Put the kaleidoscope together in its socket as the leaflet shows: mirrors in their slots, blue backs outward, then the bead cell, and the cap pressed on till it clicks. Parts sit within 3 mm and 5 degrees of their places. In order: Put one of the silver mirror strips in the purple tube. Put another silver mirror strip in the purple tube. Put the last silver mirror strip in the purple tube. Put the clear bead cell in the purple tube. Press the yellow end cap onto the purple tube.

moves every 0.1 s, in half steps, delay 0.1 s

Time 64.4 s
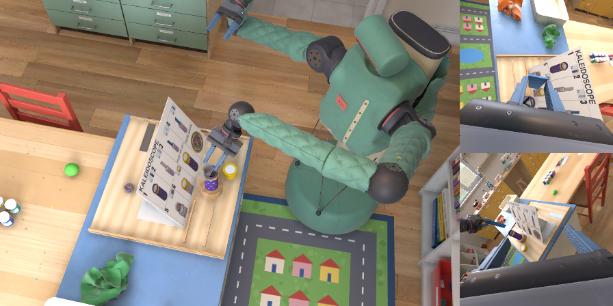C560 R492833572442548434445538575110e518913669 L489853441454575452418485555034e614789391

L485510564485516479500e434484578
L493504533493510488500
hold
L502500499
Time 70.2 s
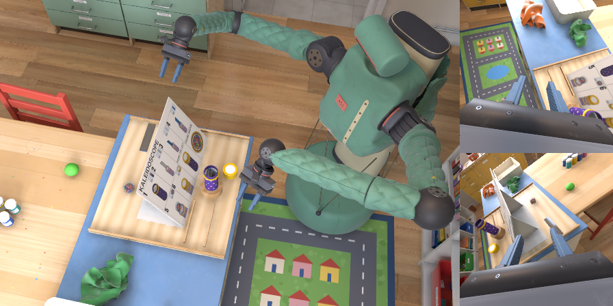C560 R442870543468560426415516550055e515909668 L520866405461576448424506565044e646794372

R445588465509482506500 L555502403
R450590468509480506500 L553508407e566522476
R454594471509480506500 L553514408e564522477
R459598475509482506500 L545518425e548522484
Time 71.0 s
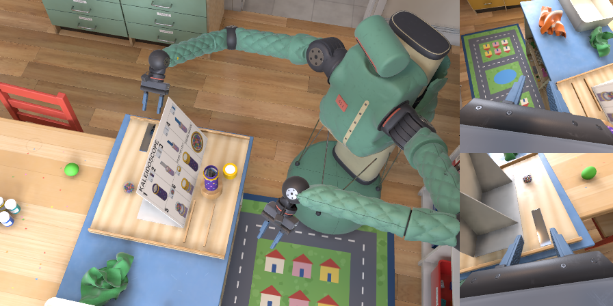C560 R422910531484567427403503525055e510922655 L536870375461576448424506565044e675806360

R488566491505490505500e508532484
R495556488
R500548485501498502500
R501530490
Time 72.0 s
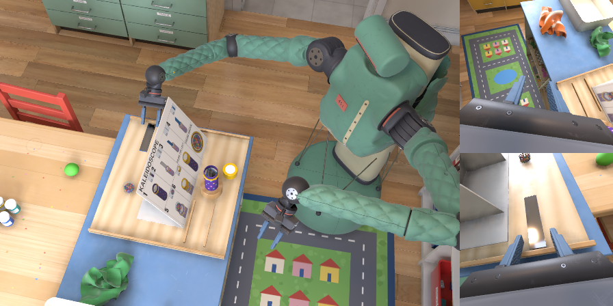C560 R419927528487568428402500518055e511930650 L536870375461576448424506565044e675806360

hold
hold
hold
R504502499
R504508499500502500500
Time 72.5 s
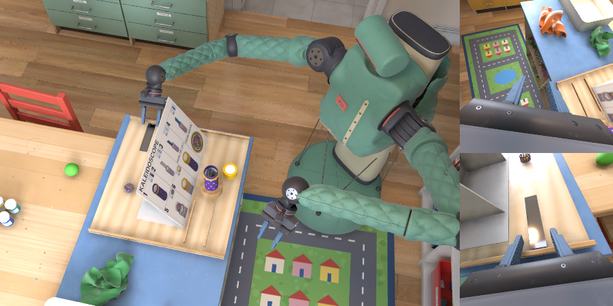C560 R420927528487568428402500518055e511930650 L536870375461576448424506565044e675806360

R504512499
R504510501
R502506501
R502502499
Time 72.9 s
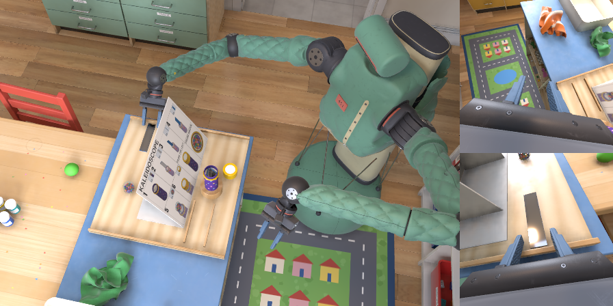C560 R420930528486568428402500519055e512931650 L536870375461576448424506565044e675806360

R502500499
R502500499500500500495
hold
hold
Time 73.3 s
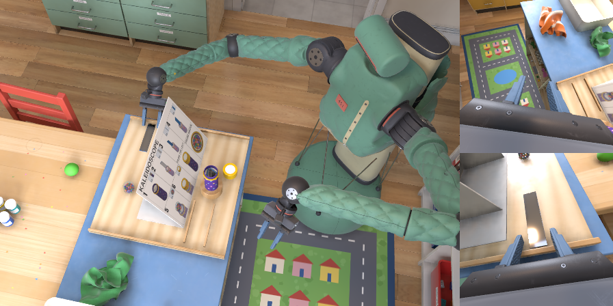C560 R420930528486568428402500519049e512931650 L536870375461576448424506565044e675806360

R502498501500500500495
hold
R502498499500500500495
hold
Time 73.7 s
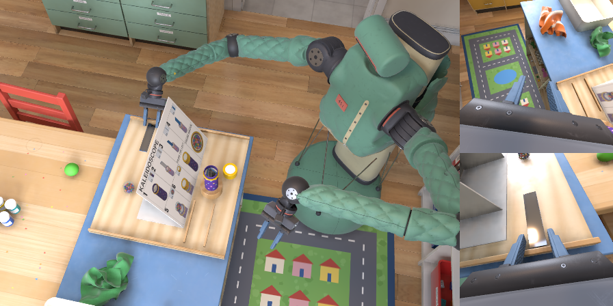C560 R420930528486568428402500519045e513931650 L536870375461576448424506565044e675806360

R502498499500500500495
hold
R502498501500500500495
hold
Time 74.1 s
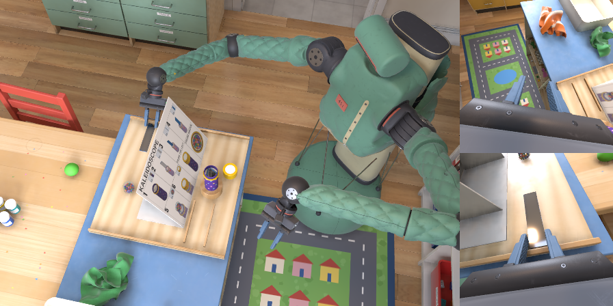C560 R420930528486568428402500519035e512931650 L536870375461576448424506565044e675806360

R502498501500500500495
R502498499500500500504
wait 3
R502492501
R502480501
R502460499
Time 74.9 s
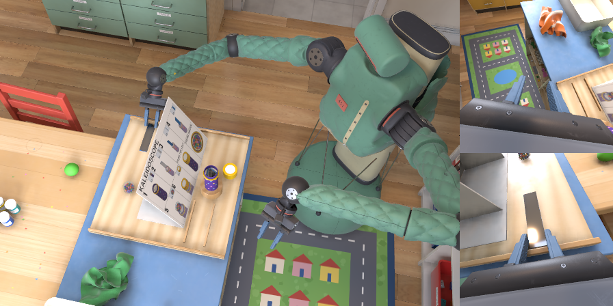C560 R420930528486568428402500519034e512931650 L536870375461576448424506565044e675806360

R503440497501502498500
R496412491498512483500e472476482
R490394483496524468500e458472464
R490388475494528459500e452470454
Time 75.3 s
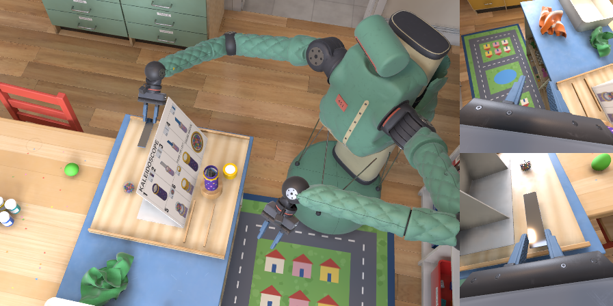C560 R420918527487568428403505523034e508927649 L536870375461576448424506565044e675806360

R493386473494530459500e453468450
R497386470496530460500e454466449
R501384465497532458500e451460444
R507388458497532458500e452462438
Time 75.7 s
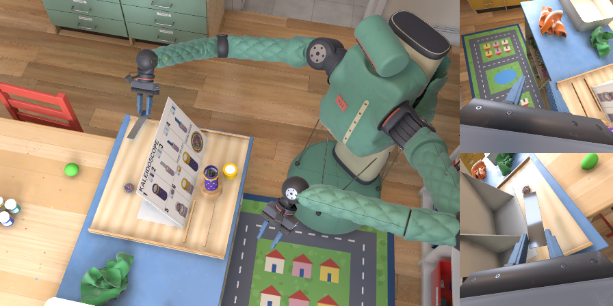C560 R418898523492569428413531539034e498919638 L536870375462576448424506565044e675806360

R509392457498530460500e456462439
R514390454499530458500e456458433
R520394449501532457500
R527400443500532459500
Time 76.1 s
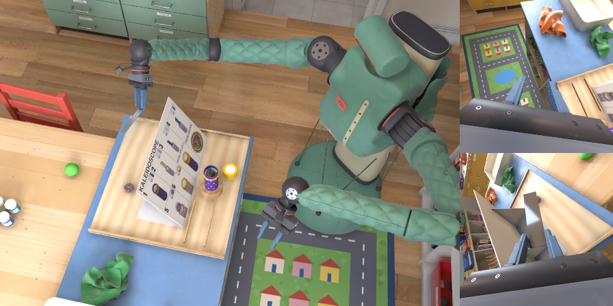C560 R419872513498570428441557557034e487911623 L536870375462576448424506565044e675806360

R532402440500532459500
R538408435500532459500
R544414433502530459500
R552420427504532460500e477464424
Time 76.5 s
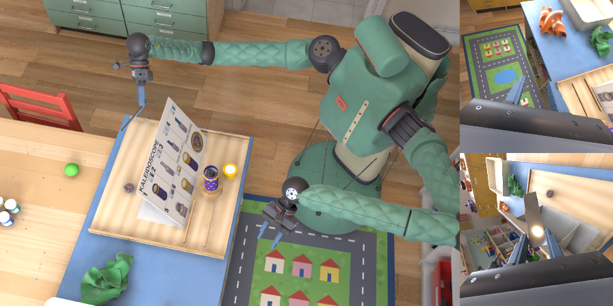C560 R425852501503570429476569568034e480900608 L536870375462576448424506565044e675806360

R557430426504532460500
R566438420505532458500e485458448
R570446421505532458500e487450470
R577456421504532460500
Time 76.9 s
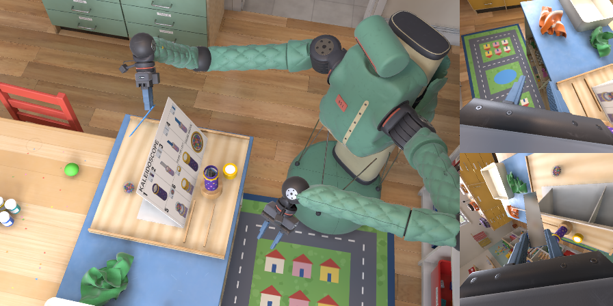C560 R436837485508571430513569572034e475891593 L536870375462576448424506565044e675806360

R583470420506532460500
R589484420509532459500
R594494425509532459500
R594510432508532461500
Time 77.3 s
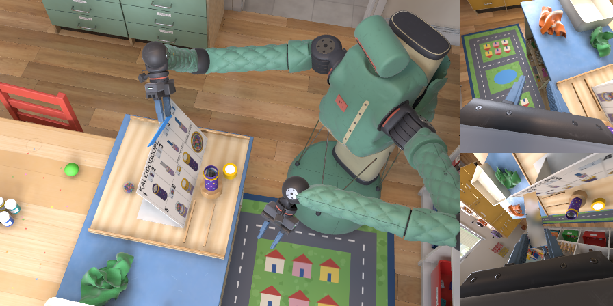C560 R450831471512572431544558568034e473885582 L536870375461576448424506565044e675806360

R596522441510532461500e504524462
R596538449511532459500
R595554461511532459500
R590572480513534460500
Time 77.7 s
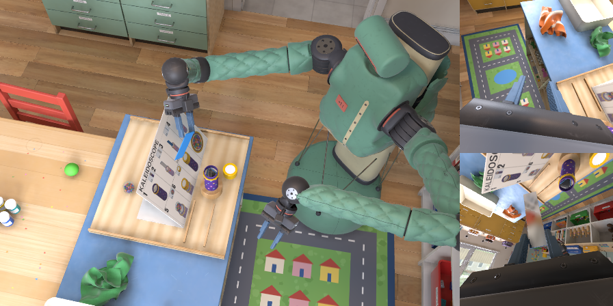C560 R472835456517573433576533556034e474888573 L536870375461576448424506565044e674806360

R582580497512532462500
R560572509510526470500
R542558513509520475500
R522532512505510487500
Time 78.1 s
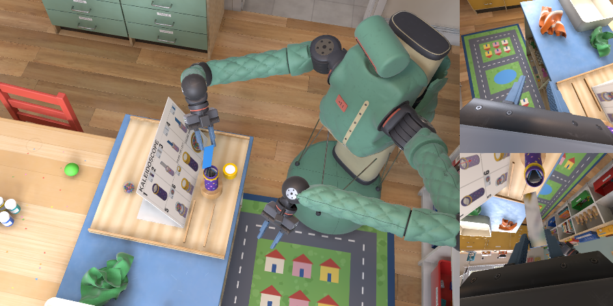C560 R488850454521573435592507538034e476899576 L536870375461576448424506565044e674806360

hold
hold
hold
R496508491502502501500
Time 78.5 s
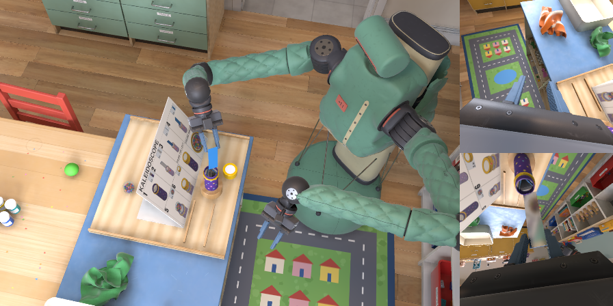C560 R491855455523573436594500534034e476902578 L536870375461576448424506565044e675806360

R490516483
R494524484
R500528492
R503528495
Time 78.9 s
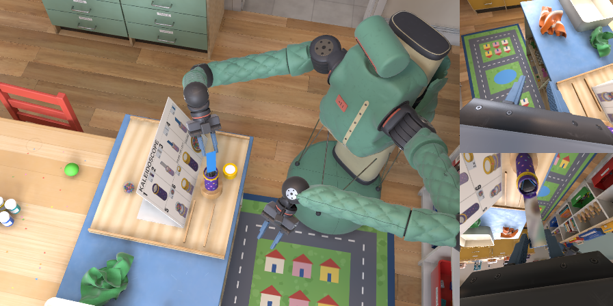C560 R489858453522574436594500533034e477903577 L536870375461576448424506565044e674806360

R504524493
R504522493e506522508
R505520497
R504520499
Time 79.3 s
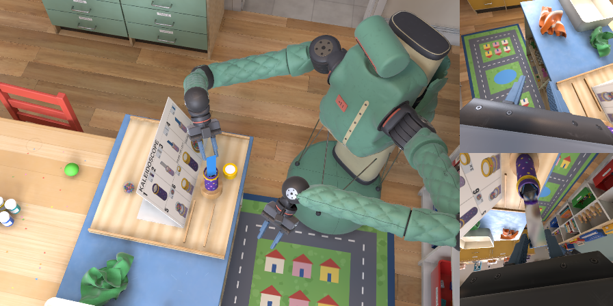C560 R489864452522574436594500533034e478906578 L536870375461576448424506565044e674806360

R504518501
R502518499
R502514499
R502508499
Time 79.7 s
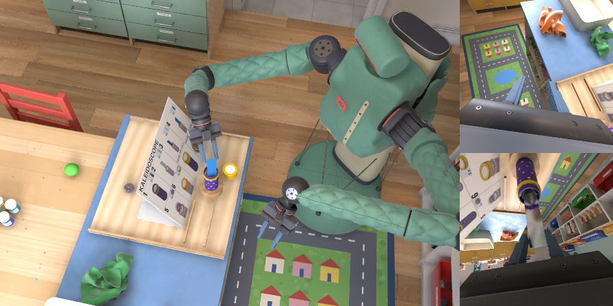C560 R489868452522574436594500533034e479909579 L536870375461576448424506565044e674806360

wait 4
R504500499
hold
hold
hold
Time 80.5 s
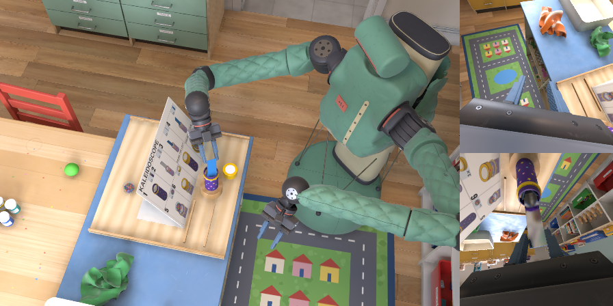C560 R489869452522574436594500533034e479910580 L536870375461576448424506565044e674806360

R502518501
R502538501
R502548501
R504544499
R504544499
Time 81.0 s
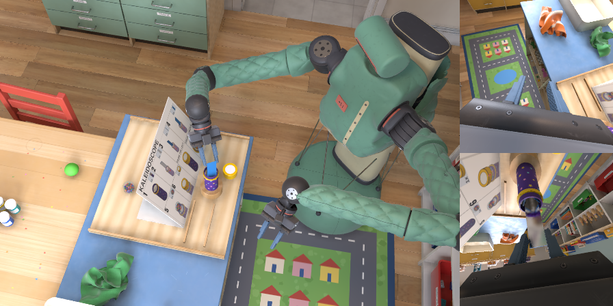C560 R489875452522574436594500533034e480913582 L536870375461576448424506565044e674806360

R502544501
R502546501
R502544501
R504532499
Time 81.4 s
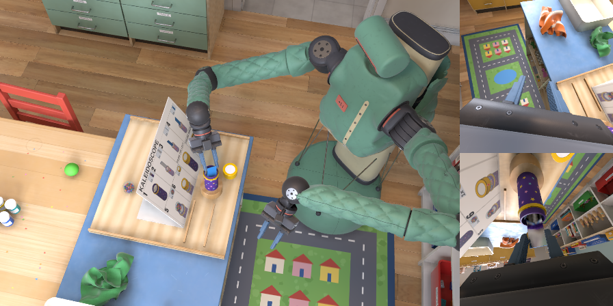C560 R489885452522574436594500533034e482918586 L536870375461576448424506565044e674806360

R502518499500500500510
R502506499
hold
hold
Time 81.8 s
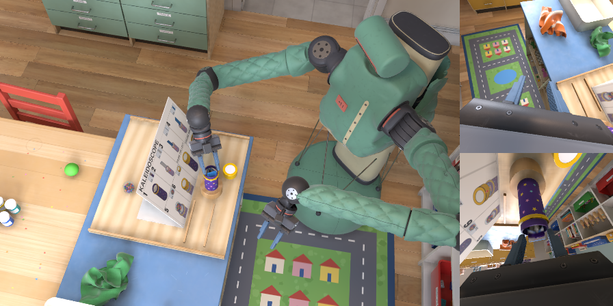C560 R489889452522573436594500533044e483921588 L536870375461576448424506565044e674806360

hold
hold
R502474501
R503450505499498502526
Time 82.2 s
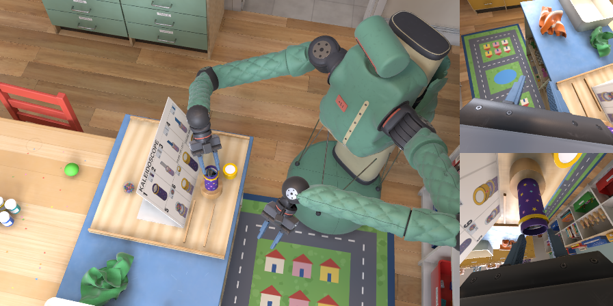C560 R489889452522573436594500533044e483921588 L536870375461576448424506565044e674806360

R501428529494488515500
R500422556489478528500e493472542
R494416571485472533500
R488420571486470536500
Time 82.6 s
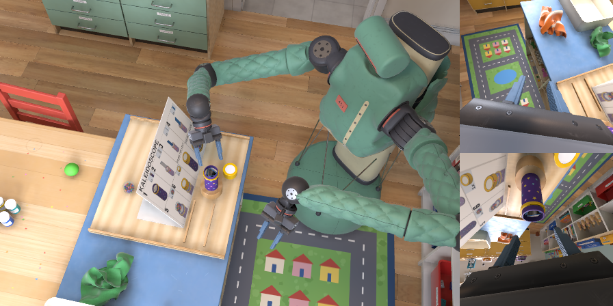C560 R489879456521573435592508538070e481914590 L536870375461576448424506565044e674806360

R479420571488470538500
R474422568488472536500
R461422568488472538500
R452428566488472538500
